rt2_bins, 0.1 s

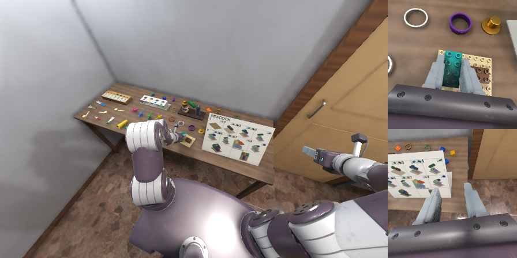R 408 -359 418, 70 13 -70, 18 -98 0, 43. L 521 305 49, 71 -13 -69, -19 -98 -1, 30. Base. Camera 7 23 904, 56 20 -80, 34 -94 0

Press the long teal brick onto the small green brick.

0 129 128 128 128 128 128 137 128 128 129 128 128 128 200 128 128 128
